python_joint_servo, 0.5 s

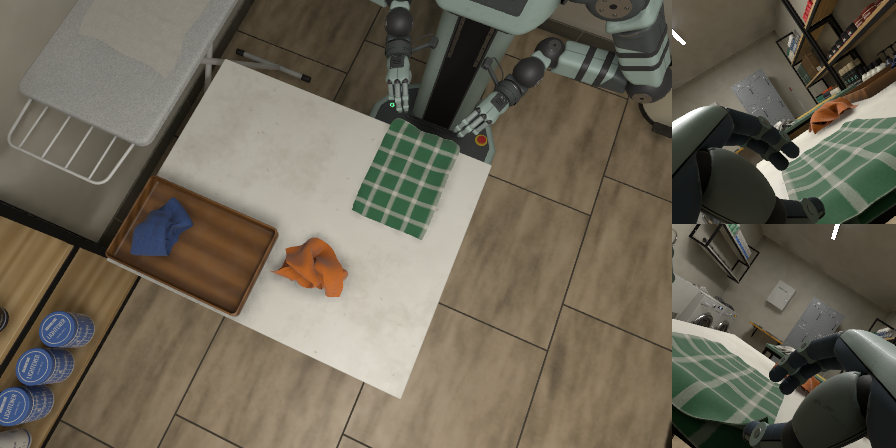R joints -8 50 90 135 -68 0 -162, 269 -84 48, 58 42 -70, 74 7 66, 34, tips 13 16 105, 20 63 105, 5 63 105, -8 33 55. L joints -5 46 87 134 -70 2 -165, 272 64 51, 58 -43 -69, -75 6 -66, 34, tips 13 -16 104, 20 -63 105, 5 -63 105, -8 -34 55. Torso joints 760. Base. Camera 867 10 1065, -24 -12 -96, -41 91 -1
right.servo_j([-0.133, 0.880, 1.564, 2.359, -1.184, -0.003, -2.833])
right.gripper.move(0.034)
right.move_thumb(0.013, 0.016, 0.105)
right.move_index(0.020, 0.063, 0.105)
right.move_middle(0.005, 0.063, 0.105)
right.move_ring(-0.008, 0.033, 0.055)
left.servo_j([-0.087, 0.799, 1.518, 2.345, -1.219, 0.030, -2.874])
left.gripper.move(0.034)
left.move_thumb(0.013, -0.016, 0.104)
left.move_index(0.020, -0.063, 0.105)
left.move_middle(0.005, -0.063, 0.105)
left.move_ring(-0.008, -0.034, 0.055)
torso.move(0.760)
base.move(0.000, 0.000, 0.000)

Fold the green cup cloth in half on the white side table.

right.servo_j([-0.156, 0.851, 1.562, 2.236, -1.190, -0.059, -2.753])
right.gripper.move(0.035)
right.move_thumb(0.012, 0.015, 0.104)
left.servo_j([-0.105, 0.777, 1.508, 2.224, -1.227, -0.026, -2.788])
